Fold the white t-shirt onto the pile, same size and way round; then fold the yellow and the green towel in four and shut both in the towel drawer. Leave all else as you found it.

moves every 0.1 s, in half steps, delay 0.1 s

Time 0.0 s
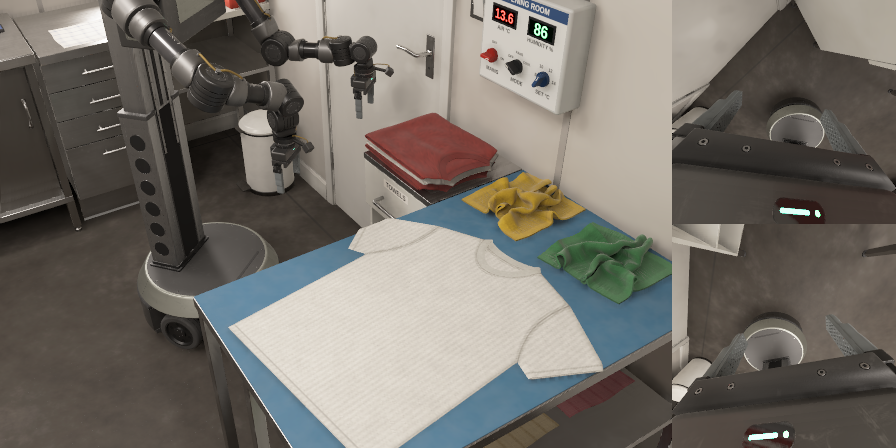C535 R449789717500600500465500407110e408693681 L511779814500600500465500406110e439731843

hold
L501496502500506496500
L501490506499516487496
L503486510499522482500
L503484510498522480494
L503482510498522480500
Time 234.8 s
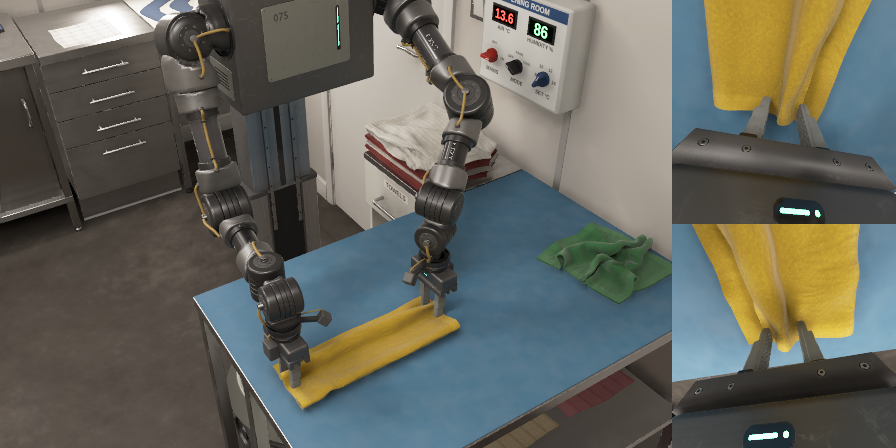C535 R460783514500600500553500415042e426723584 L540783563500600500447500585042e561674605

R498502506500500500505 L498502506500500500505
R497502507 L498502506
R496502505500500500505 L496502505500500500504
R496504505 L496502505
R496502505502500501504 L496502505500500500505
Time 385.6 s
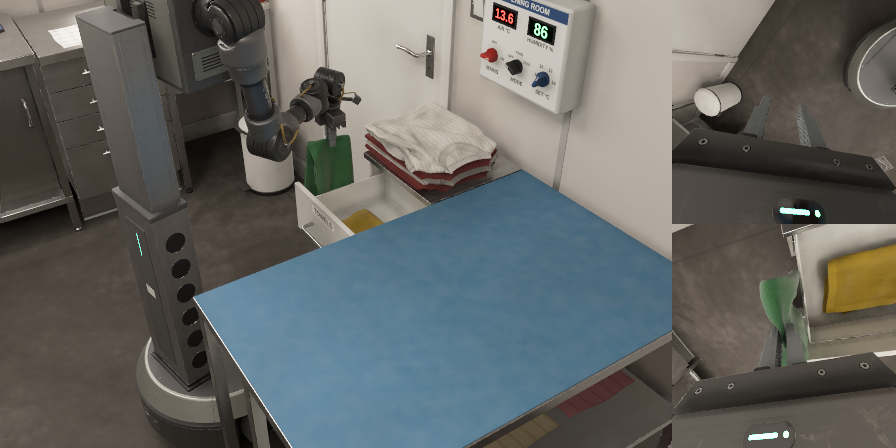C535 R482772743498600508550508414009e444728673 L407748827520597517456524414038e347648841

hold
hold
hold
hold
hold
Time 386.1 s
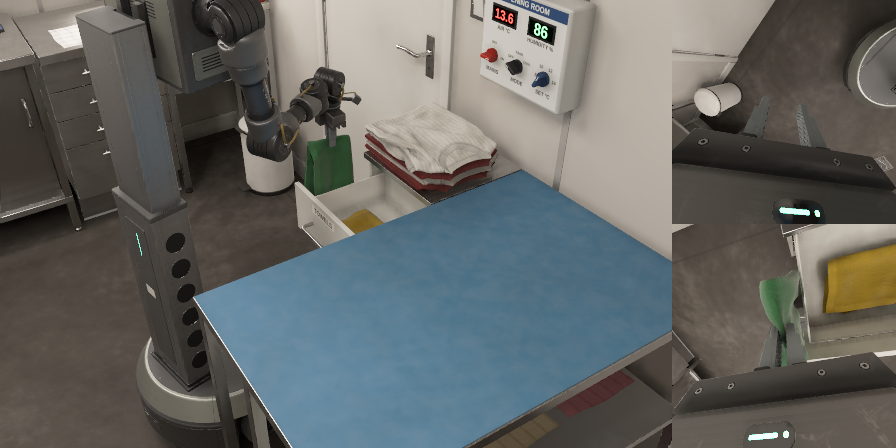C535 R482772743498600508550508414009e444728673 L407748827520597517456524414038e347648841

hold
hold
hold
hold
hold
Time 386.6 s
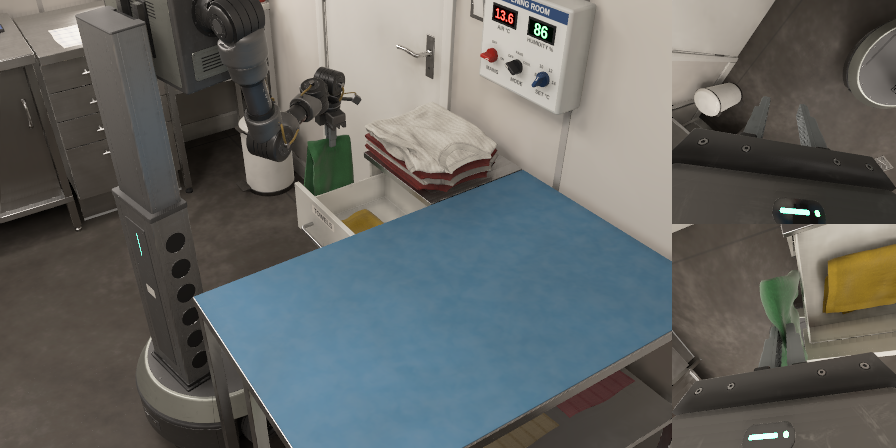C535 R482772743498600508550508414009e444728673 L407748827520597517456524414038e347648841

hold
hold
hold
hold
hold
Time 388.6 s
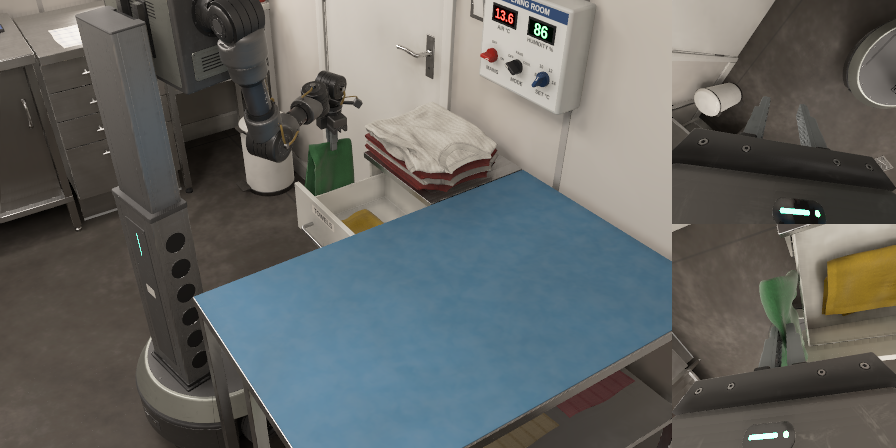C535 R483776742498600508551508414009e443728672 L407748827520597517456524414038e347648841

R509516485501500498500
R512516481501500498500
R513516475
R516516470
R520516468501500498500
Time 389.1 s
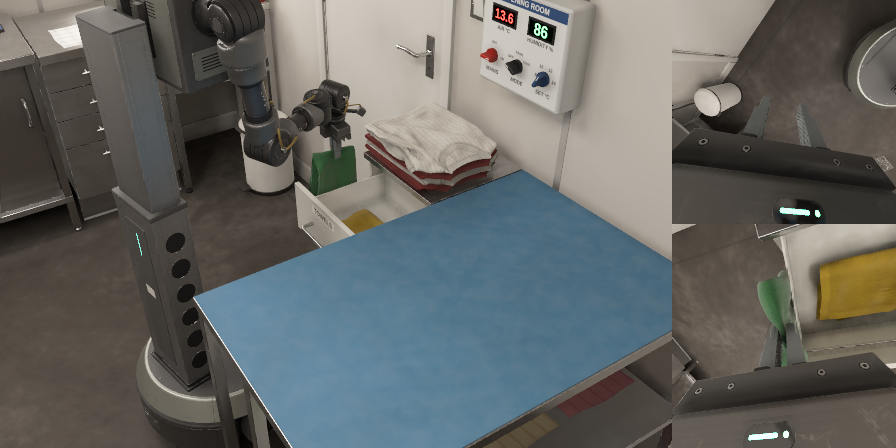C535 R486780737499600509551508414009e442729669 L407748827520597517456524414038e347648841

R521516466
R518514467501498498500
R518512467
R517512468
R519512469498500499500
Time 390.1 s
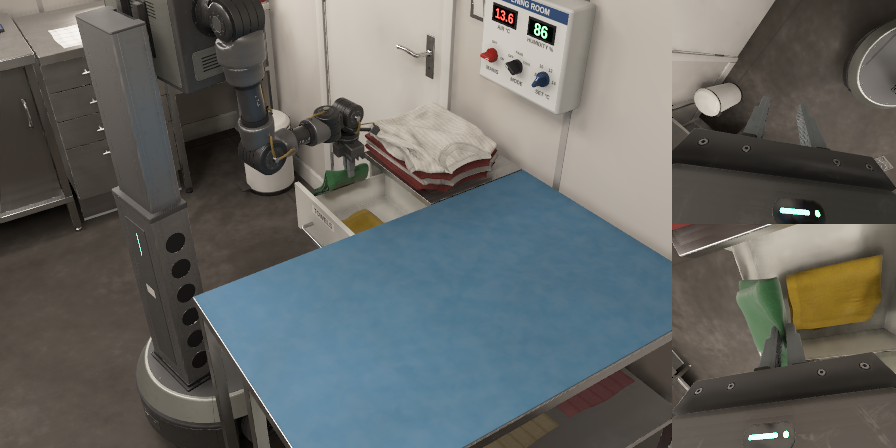C535 R496787720501600509551507414009e439730662 L407748827520597517456524414038e347648841

R519510469
R517512468
R517512468498500499500
R518510471
R519510469
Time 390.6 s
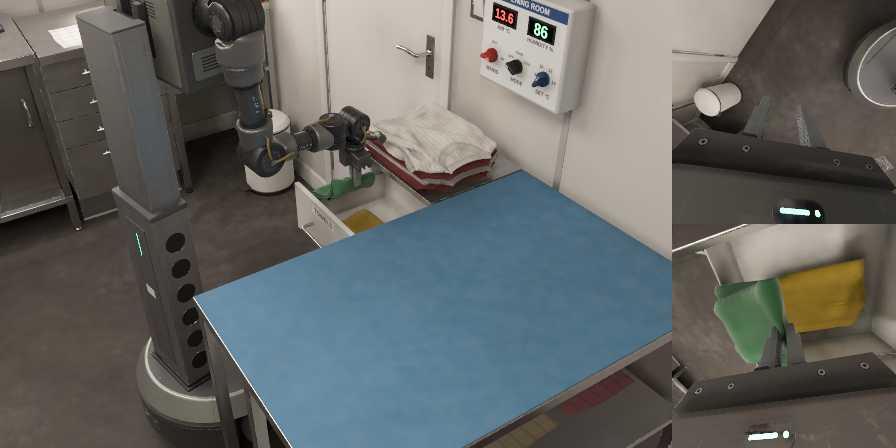C535 R501790712501600508550507414009e439731660 L407748827520597517456524414038e347648841

R519510469497498501500
R518510467
R520510468
R517510468498500499500
R518510471
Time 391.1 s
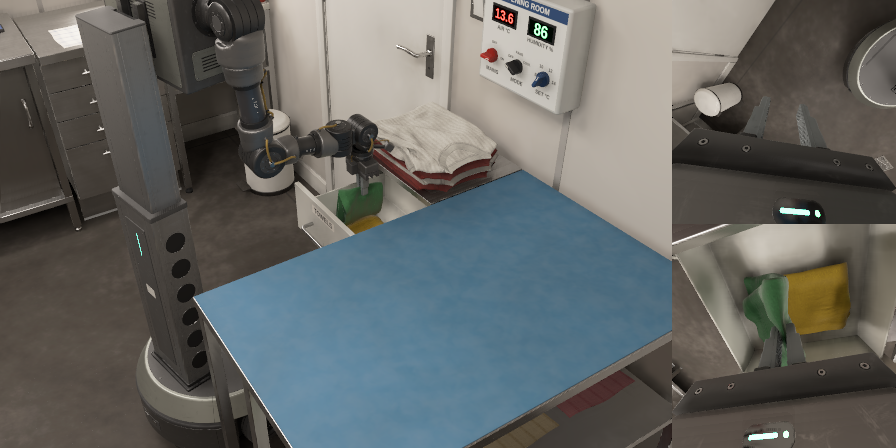C535 R506793704501600507551506414009e440731659 L407748827520597517456524414038e347648841

R516512470
R517512473497500501500
R516512474
R515512476
R513514475
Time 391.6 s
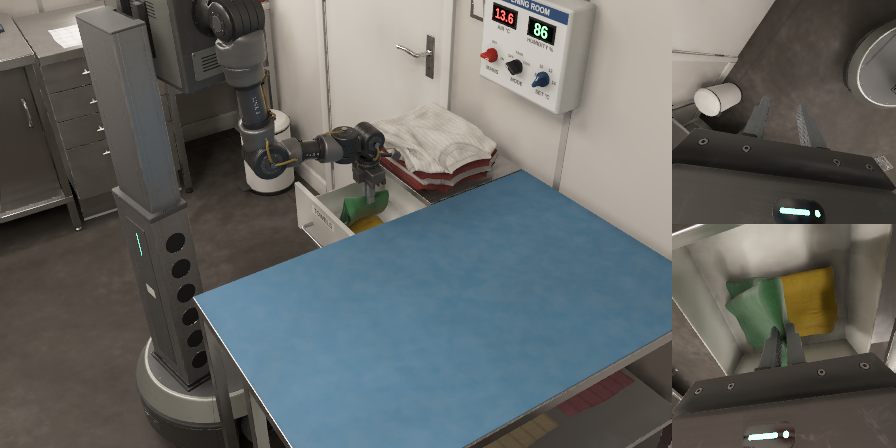C535 R510796696500600506550505414009e441731658 L407748827520597517456524414038e347648841

R512516477
R513518480499500502500
R512520481
R512520481
R510522480499498502500
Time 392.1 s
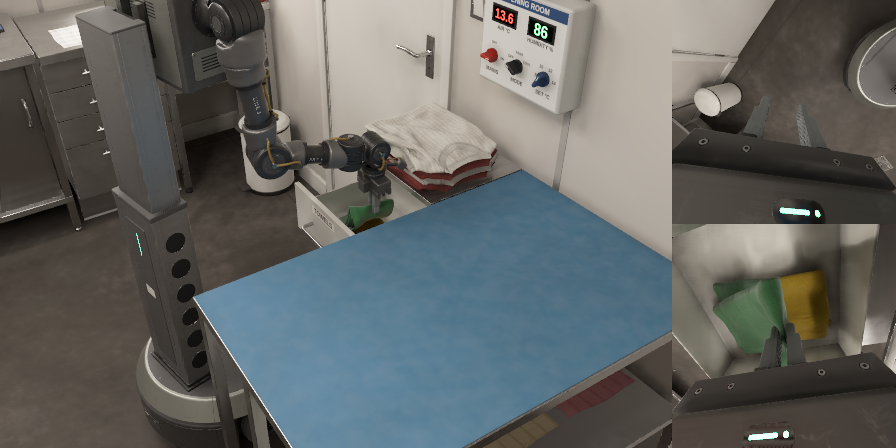C535 R513801691499600506550505414009e444731658 L407748827520597517456524414038e347648841

R510522480
R510524483499500502500
R510524483
R509526485499500502500
R507528485
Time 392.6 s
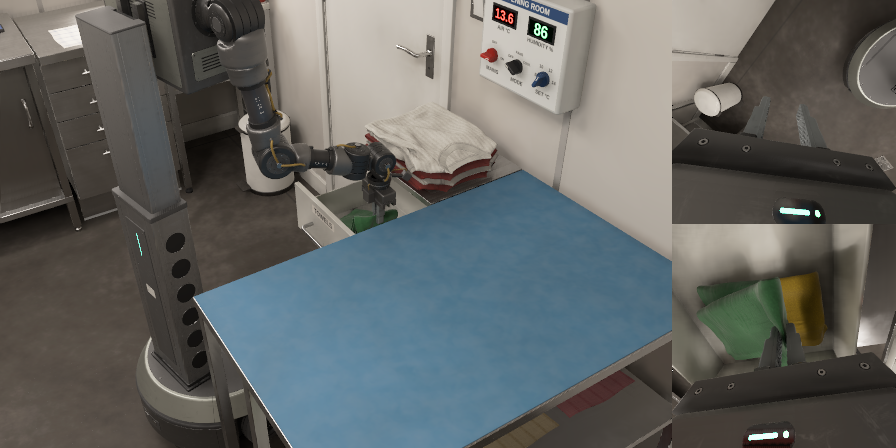C535 R516808687497600505550506414009e448730658 L407748827520597517456524414038e347648841

R506526487
hold
R502504497
hold
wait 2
R503500495499500502510
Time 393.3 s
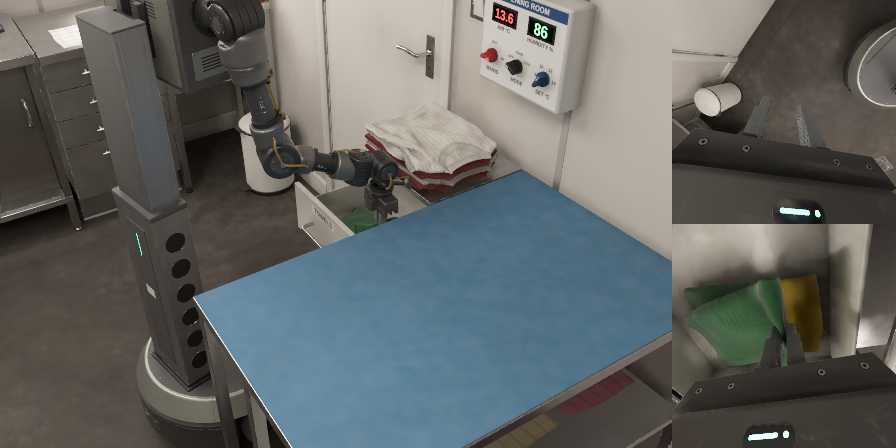C535 R517812685497600505550506414009e450730657 L407748827520597517456524414038e347648841

R507502488499500502522
R508502486
R506502487500500500529
R506500490
R505498491498500499506
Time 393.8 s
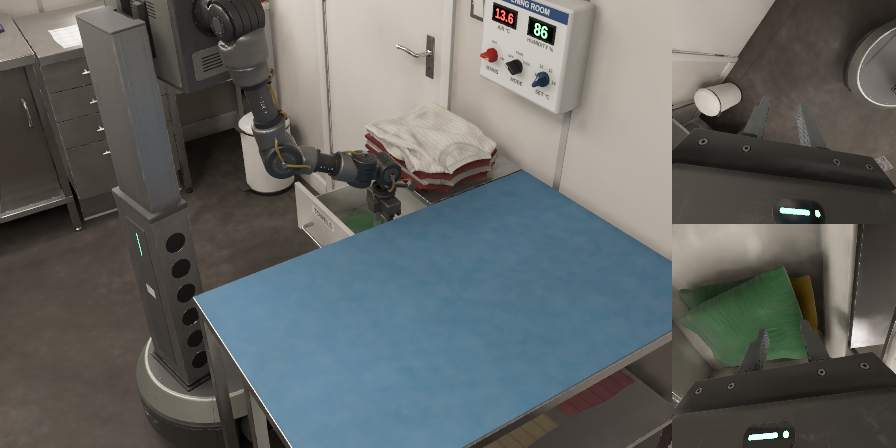C535 R518812682496600505550506414047e451730657 L407748827520597517456524414038e347648841

R504494493497500498500
R503488495495500497505
R503482495495500497500
R503474495495500497500
R499466497497500498500
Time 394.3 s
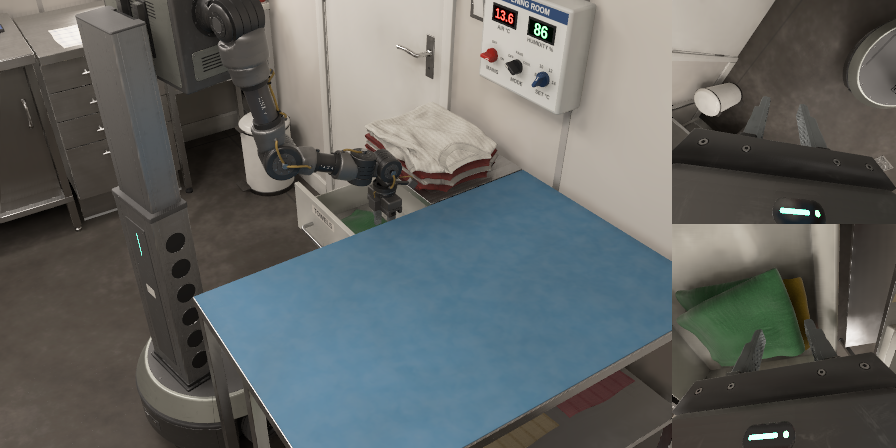C535 R519809681499600502550502414056e451730655 L407748827520597517456524414038e347648841

R497462501498500499503
R497456505
R498452508
R498450508
R496450507
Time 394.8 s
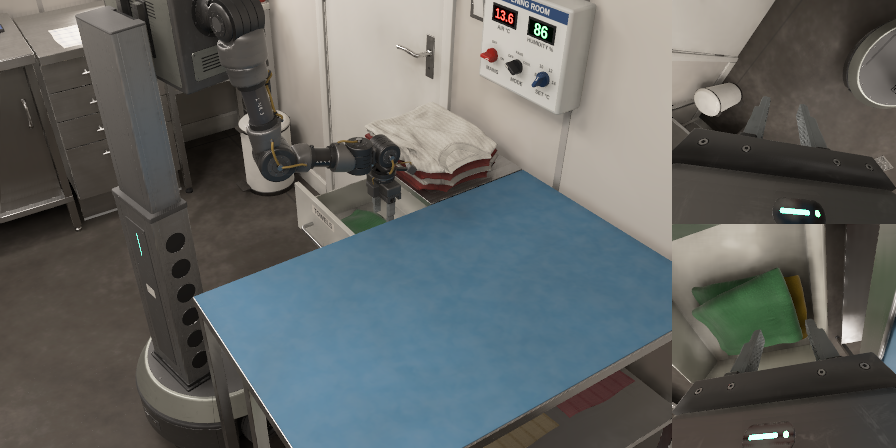C535 R519796682500600501550501414059e447730654 L407748827520597517456524414038e347648841

R493454503
R491458499
R488460497
R484460495500500500497
R481462493
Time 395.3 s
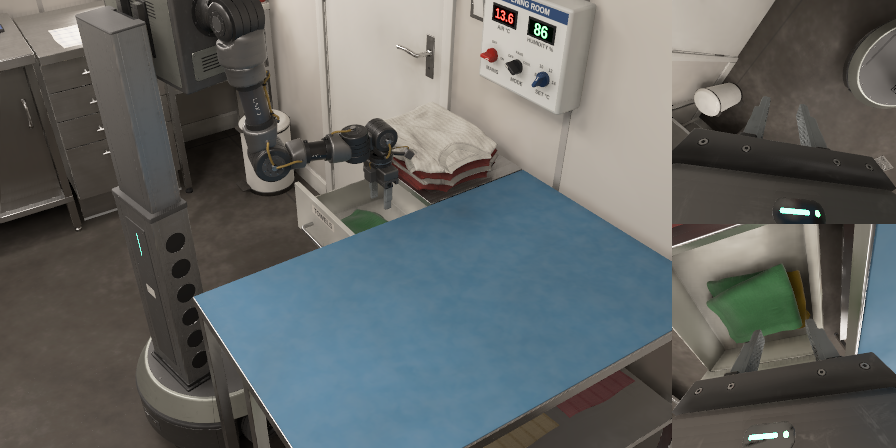C535 R516785682500600501550501414058e443731655 L407748827520597517456524414038e347648841

R482466491
R489478495
hold
hold
hold
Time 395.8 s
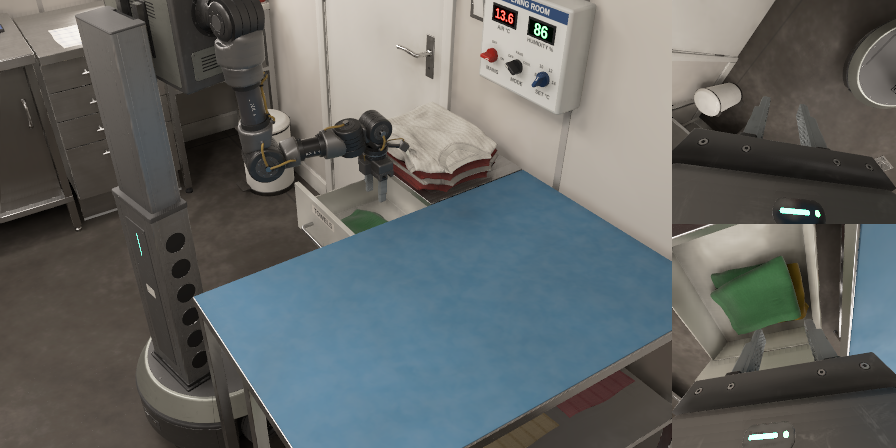C535 R514780681500600501550501414056e441731655 L407748827520597517456524414038e347648841

hold
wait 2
R490498494499488494497
R479498489497476489500
R473496486495472485500
R473496486495472485500
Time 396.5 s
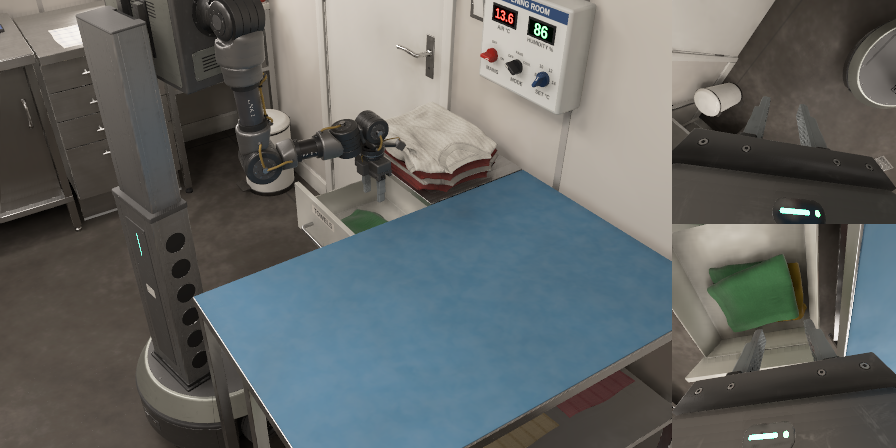C535 R511780679505600499559496420053e435731649 L407748827520597517455524414038e347648841

R473498486497472486500
R474498489498472485497
R473498490498472485500
R473498490497472486500
R473498490497474486500
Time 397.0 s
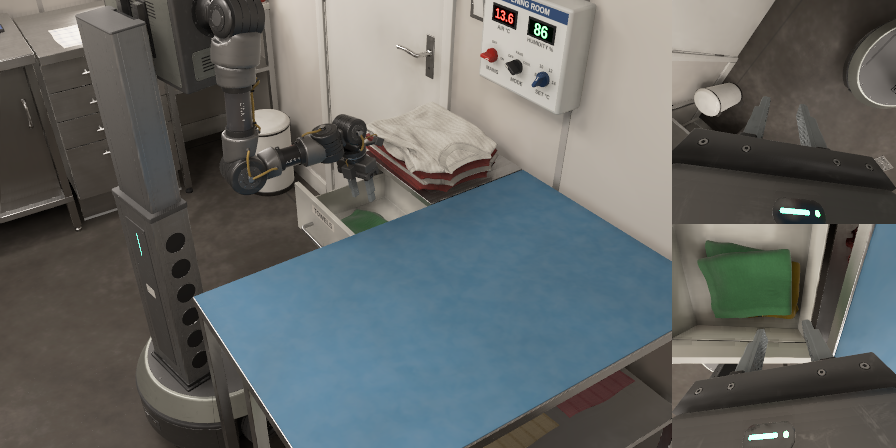C535 R504779676519598499577484438050e428729634 L407748827520597517456524414038e347648841

R473498490497472486497
R472498492498472485500
R473498495498472485500
R473500495497474486500
R475500499497476489500
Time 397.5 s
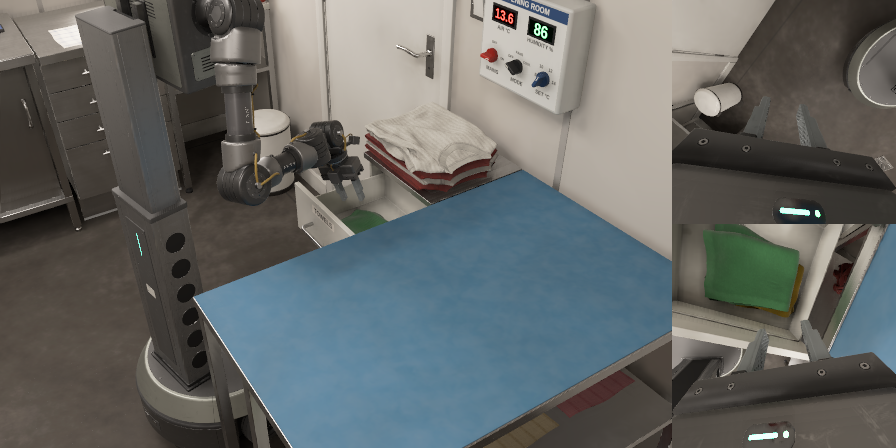C535 R496778674533594502587471459047e444718604 L407748827520597517456524414038e347648841

R477500503500480493500
R481500507501484494497
R486500501500490496500
R487500499499492497500
R479502508499490497500
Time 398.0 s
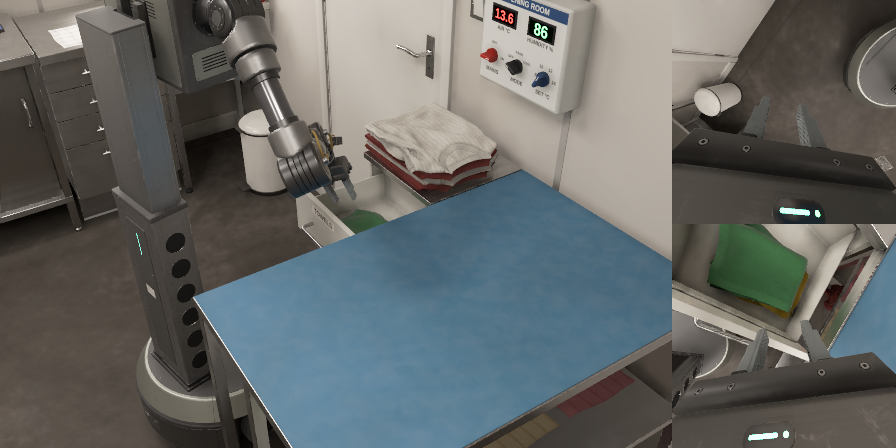C535 R491778674538592506589464473044e475704597 L407748827520597517456524414038e347648841

R488500497499490494500
R500500481497494493500e573466531
Re509500508
Re471520494
R497498498500500500500e458526488
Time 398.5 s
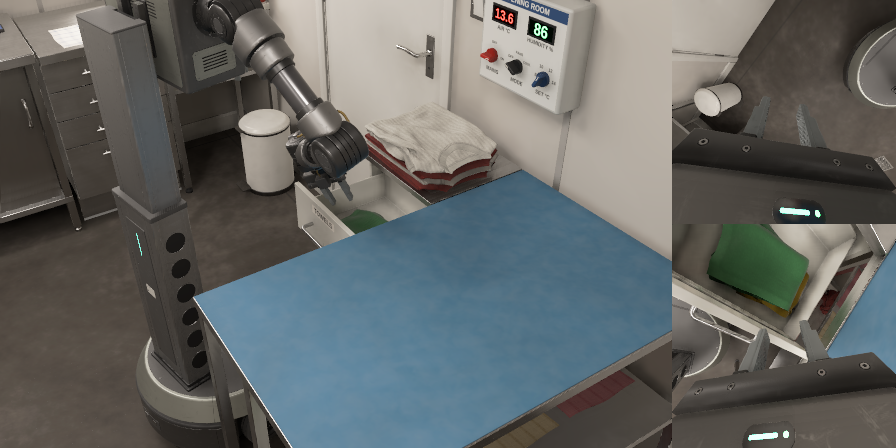C535 R490778673541591507590462478044e488699603 L407748827520597517455524414038e347648841

Re445532487
Re441534489
Re445532494
Re439532496
Re432532496
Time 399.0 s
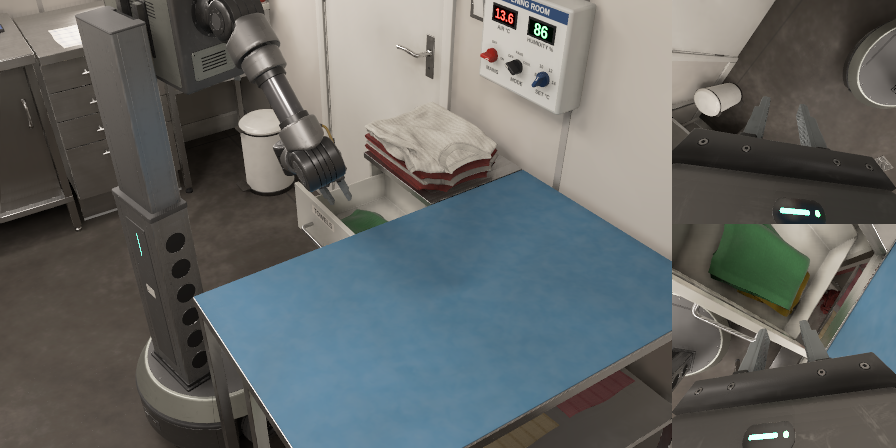C535 R489778673541591507590462478044e473707600 L407748827520597517455524414038e347648841

Re426532499
Re418534504
Re411534507
Re407532513
Re402530522
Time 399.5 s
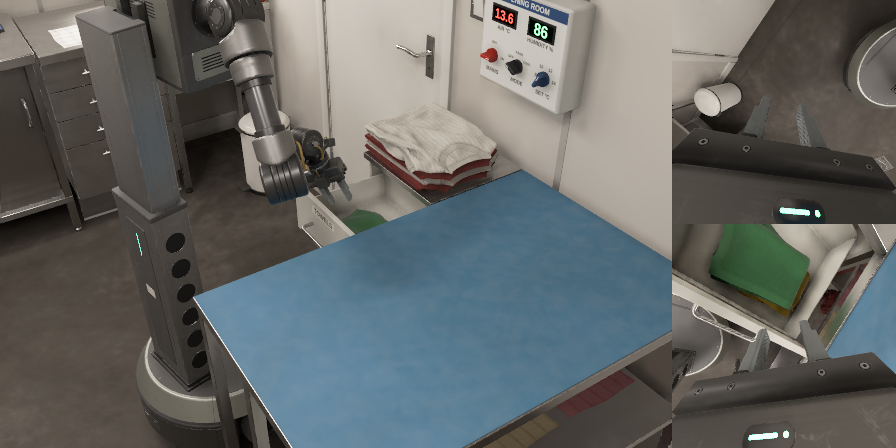C535 R489778673541591507590462478044e451716601 L407748827520597517456524414038e347648841

Re398528529
R489502495499492494500e422512513
R474502493496480488497e458496488
R465504492496470483500e474482470
R460506492496470483500e478478463
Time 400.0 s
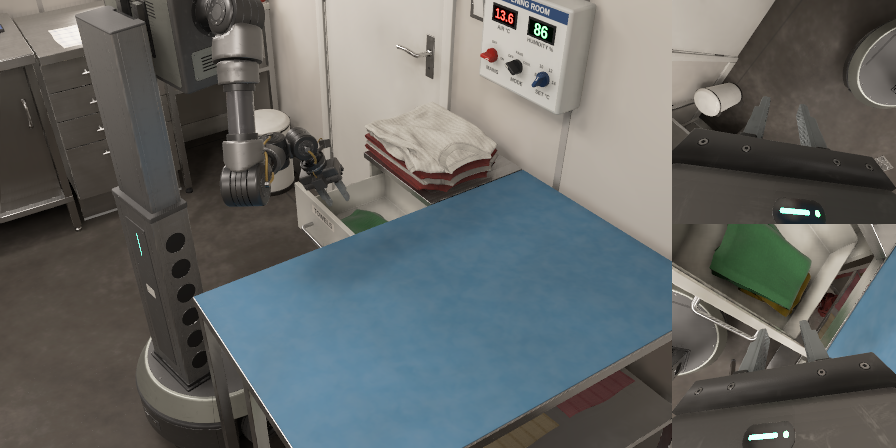C535 R486778672545589509589457488044e434717601 L407748827520597517456524414038e347648841

R456508492498470485497e478476463
R453508492496470483496e479476466
R455512493496468483500e483478471
R458514495496468483500e486480473
R462516498496470483500e491482476
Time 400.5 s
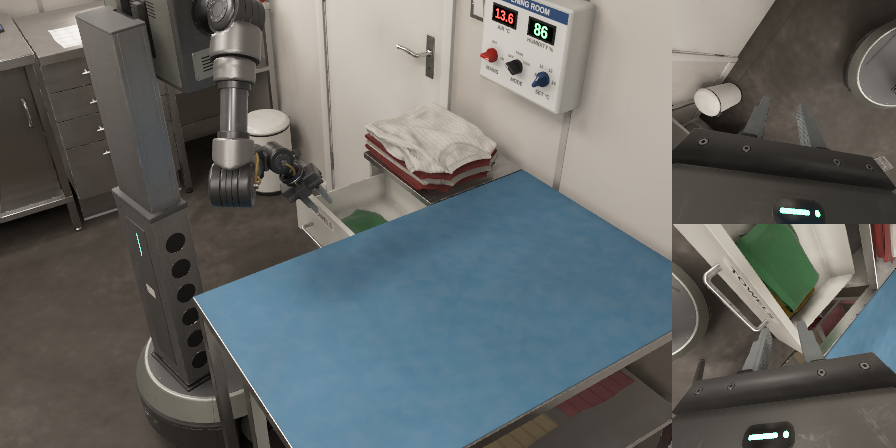C535 R475781670553582520581444514037e429712593 L407748827520597517456524414038e347648841

R465516500498470485497
R472518504498470485500
R480518506495470485500
R488522509497478486500
R494526510501490491500
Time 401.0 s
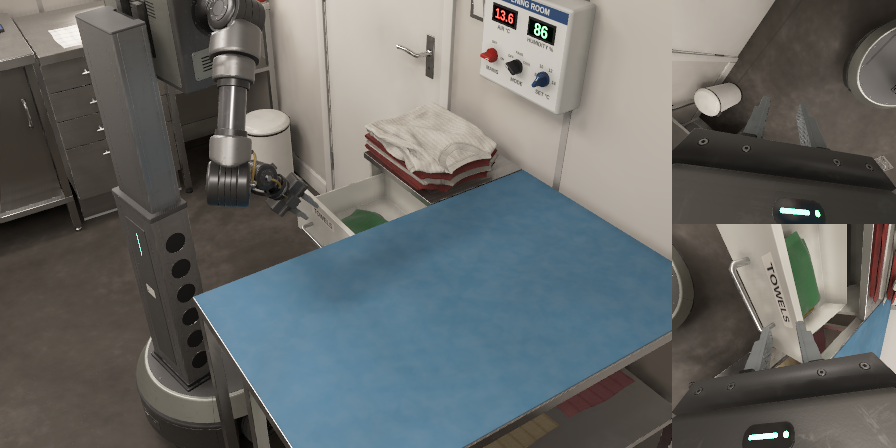C535 R467785670557576532567435535034e429709590 L407748827520597517456524414038e347648841

R495530511504498493500
R496536510504500493497
R495542509504500493500
R495546509503500495500
R498552508503500495500
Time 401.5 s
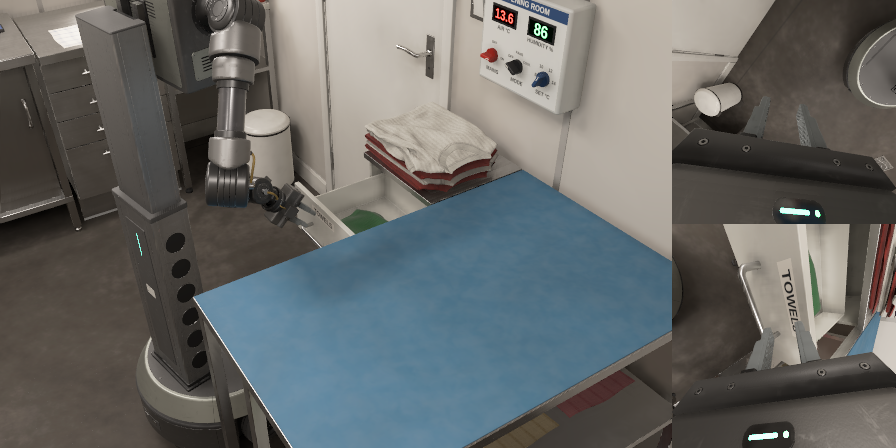C535 R466795673562570537560428535031e426714597 L407748827520597517456524414038e347648841

R498556508503500495500
R495558509504500493500
R496560507504500493500
R497544505
hold
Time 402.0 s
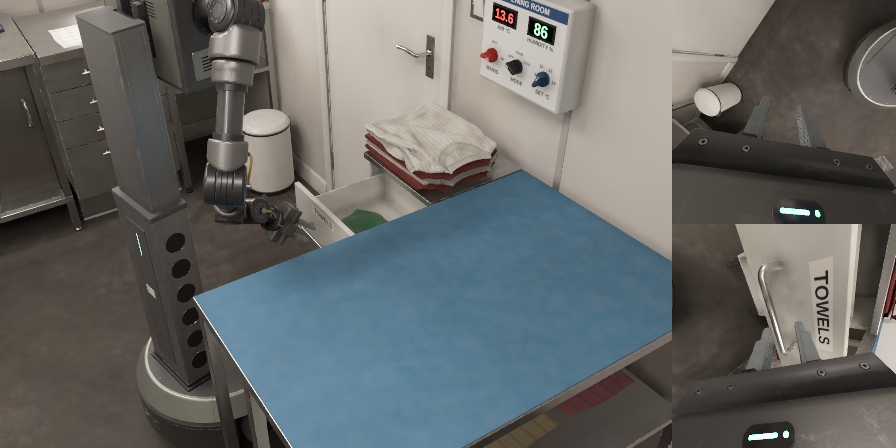C535 R465810675566564539555423533031e423720607 L407748827520597517456524414038e347648841

hold
R500500500
hold
R502502501
R507508504
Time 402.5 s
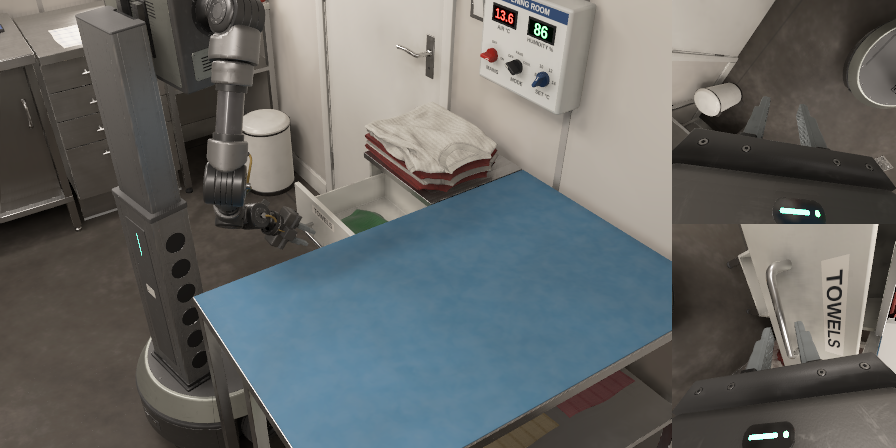C535 R465811675566565539556424533031e423720608 L407748827520597517456524414038e347648841

R514516508500502500500
R519520512
R521522511
R520520510
R514516508500500500500
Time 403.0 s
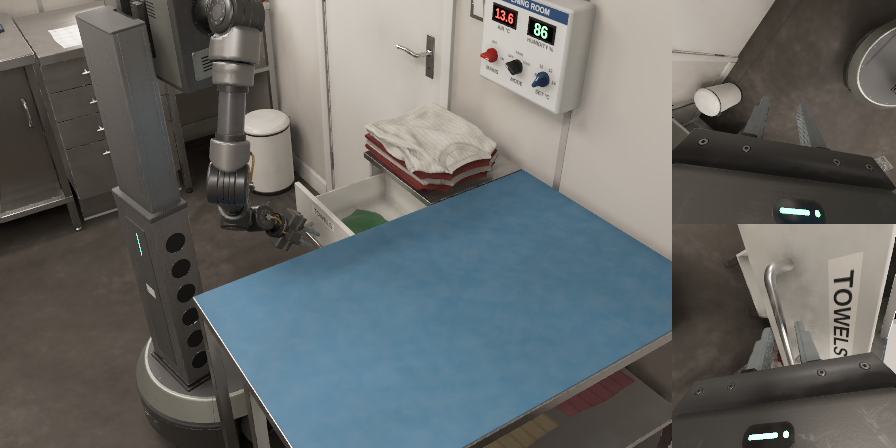C535 R469815678566564538556424532031e425723613 L407748827520597517456524414038e347648841

hold
R502502501
R500500500500500500470
R500500500
hold
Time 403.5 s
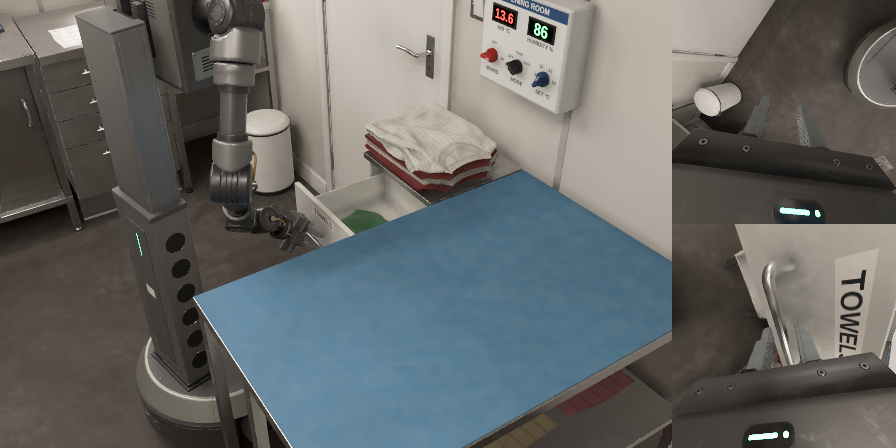C535 R471817679566564538556423532028e425723614 L407748827520597517456524414038e347648841

hold
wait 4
R500500500
R509500505
R517500510
R528500515
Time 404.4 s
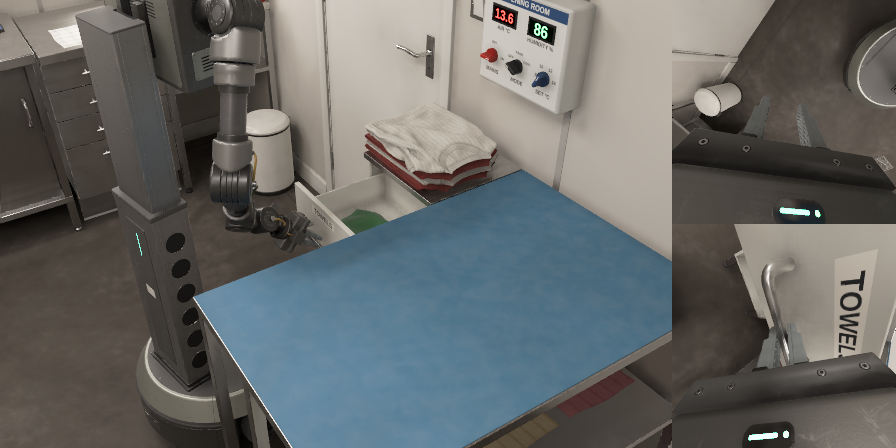C535 R471817679566564538556423533012e426724615 L407748827520597517456524414038e347648841

R532500517
R535500519
R535500519
R537500520
R539500521
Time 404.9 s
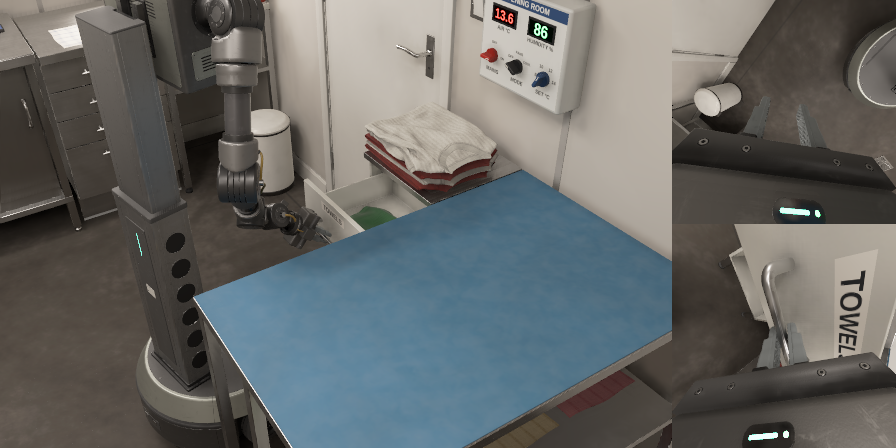C535 R479817684566565538556424533012e431725617 L407748827520597517456524414038e347648841

R540500522
R542500523
R542500523
R544500524
R544500524
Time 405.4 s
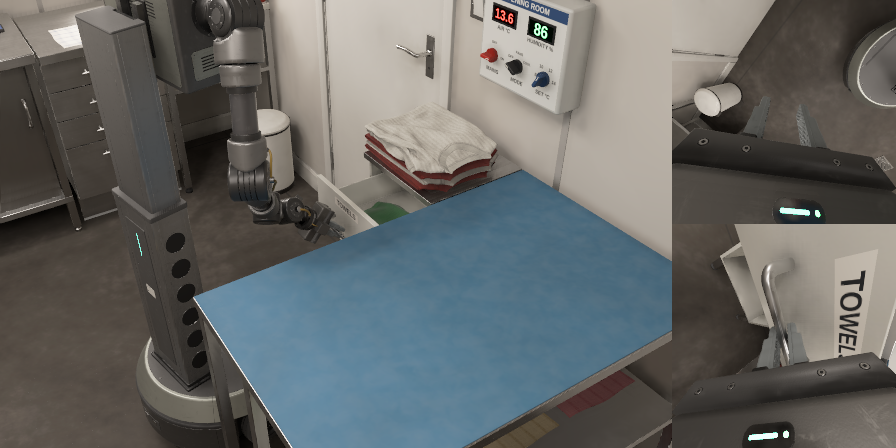C535 R490817690566565538556424533012e438727622 L407748827520597517456524414038e347648841

R544500524
R544500524
R545500526
R545500526
R544500524
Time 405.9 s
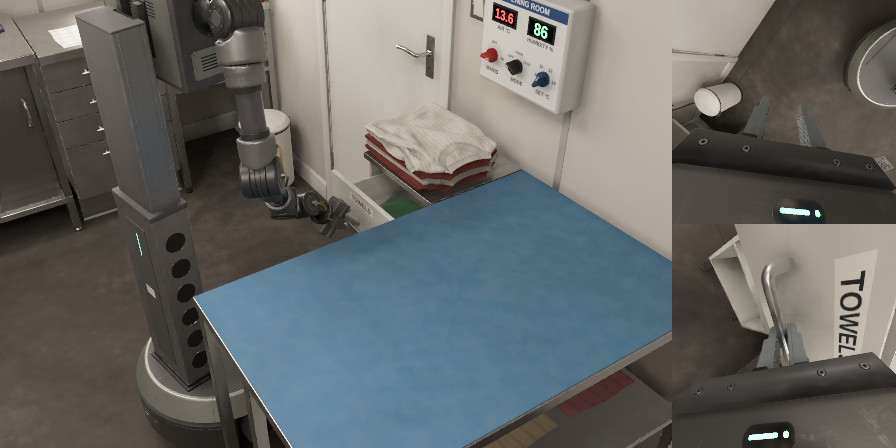C535 R501817697566564538556424533012e445728628 L407748827520597517456524414038e347648841

R542500523
R540500522
R539500521
R537500520
R535500519
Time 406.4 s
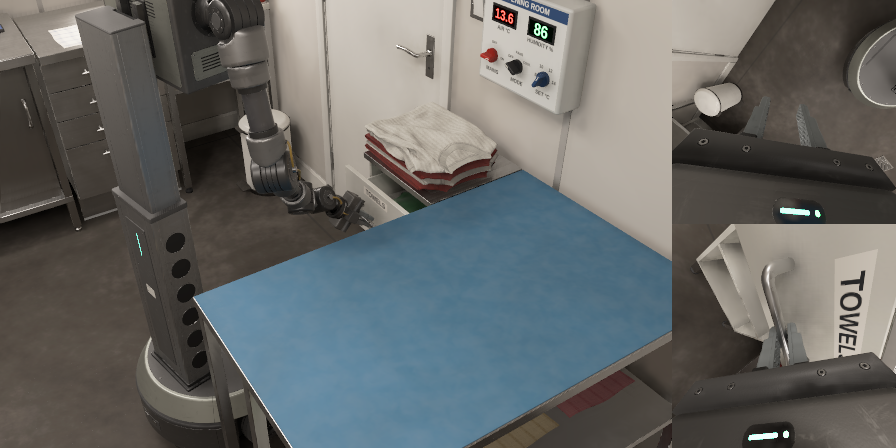C535 R512817703566564539556423533012e451728634 L407748827520597517456524414038e347648841

R533500518
R532500517
R528500515
R525500513
R520500510
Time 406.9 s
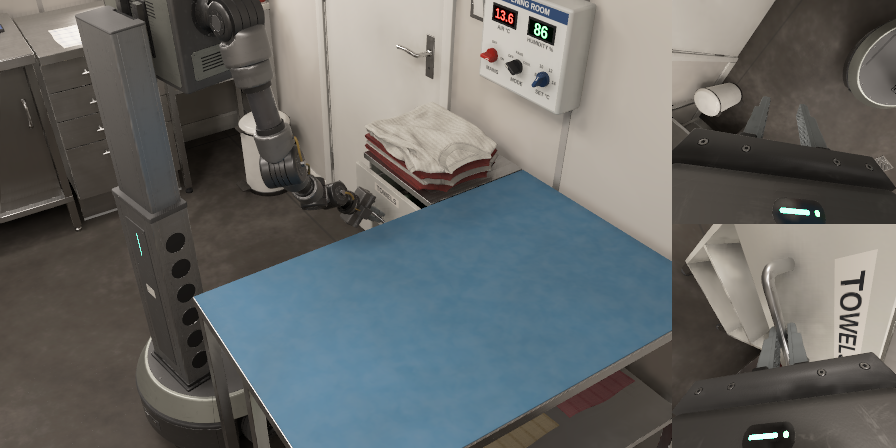C535 R520817707566564539555423533012e455728640 L407748827520597517456524414038e347648841

R512500507
hold
hold
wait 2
R502500501
R503500502
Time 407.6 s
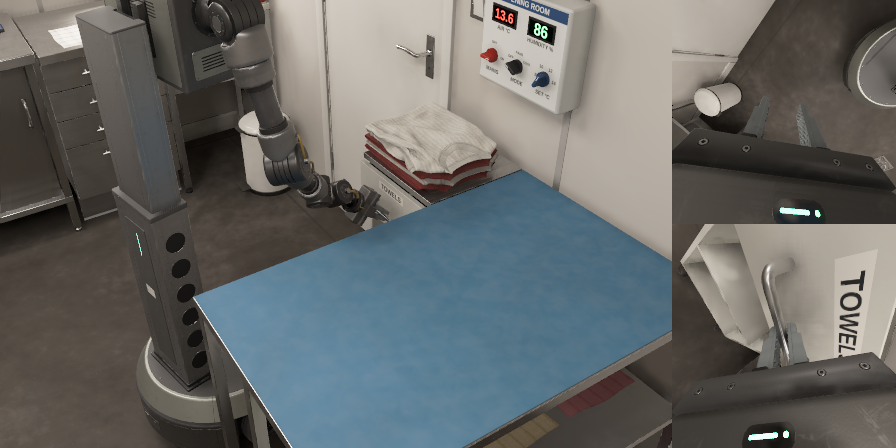C535 R522817709566564539555423533012e457728642 L407748827520597517456524414038e347648841

R505500503
R505500503
R503500502
R502500501
R495500497
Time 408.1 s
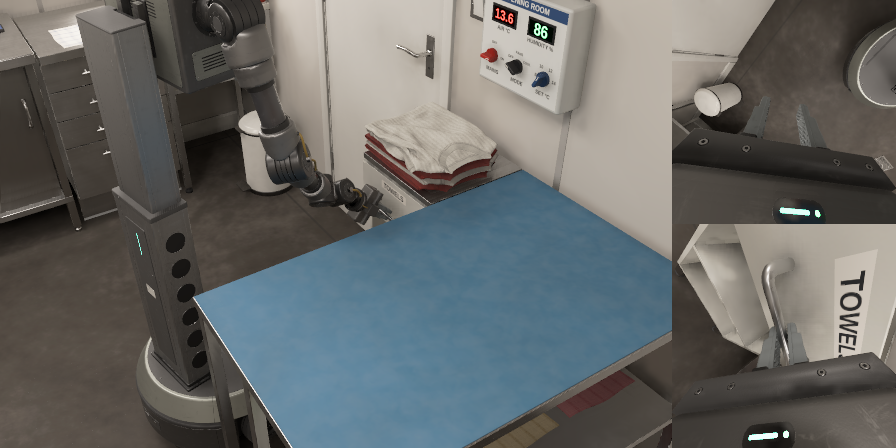C535 R525817710566564539555423533012e458728643 L407748827520597517456524414038e347648841

hold
hold
hold
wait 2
R485500491502500501516
R483500490501500503518 L497498498500500500507
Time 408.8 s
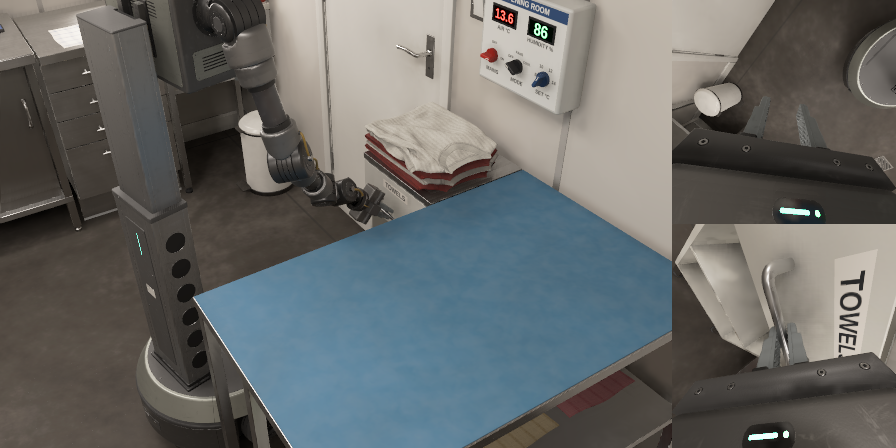C535 R526817711566564539555423532012e458728644 L407748827520597517455524414038e347648841

hold
hold
hold
R502498501 L502502501500500500506
R493490496
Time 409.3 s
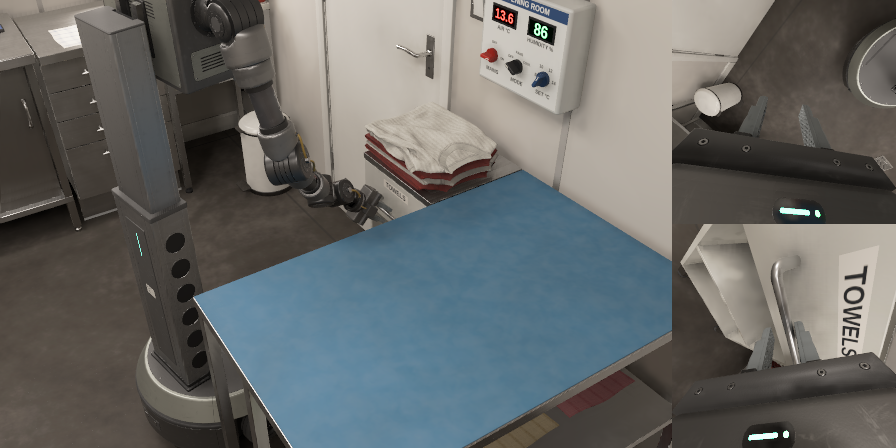C535 R523817709566565539556424532030e457728642 L407748826520597517455524414051e347648841

R483480490500500500504 L500500500500500500507
R475476487
R474474484501500498505 L498498499500500500506
R474474484
R476474485500500500511 L502500501500500500507
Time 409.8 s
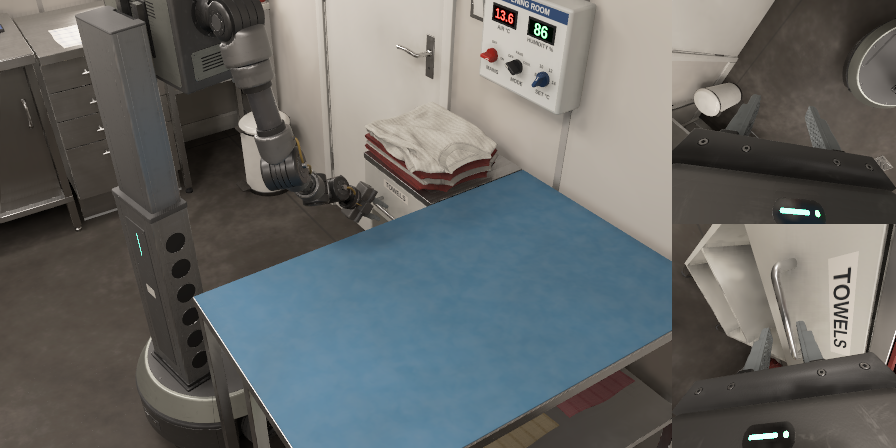C535 R518811706566564539556424532035e454727632 L407748827520597517455524414064e347648841

R473474483499500502500
R471474482498500503511 L500500500500500500506
R469474481498500503500
R469474481497500505510 L498500499500500500507
R467474482497500505500
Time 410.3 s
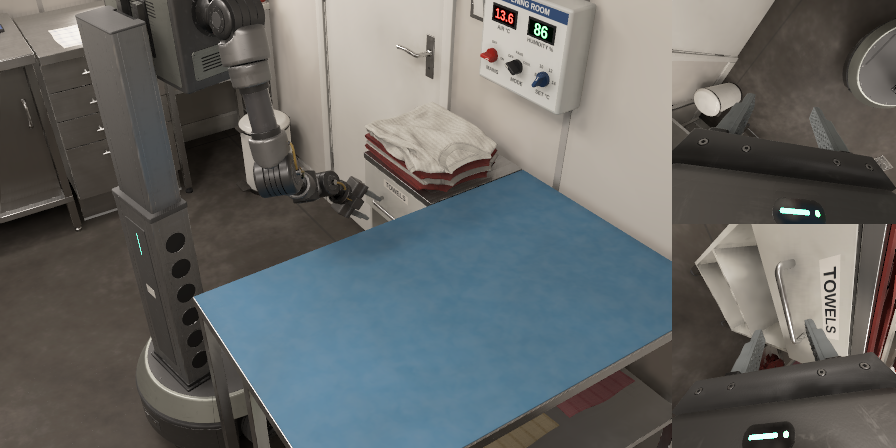C535 R510804702564567538558426533064e451725622 L407748827520597517455524414083e347648841

R468472483498500503511 L500500500500500500506
R465474481498500503500
R464474478497500505511 L500498500500500500507
R464472478497500505500
R463472480498500503511 L501500498500500500506
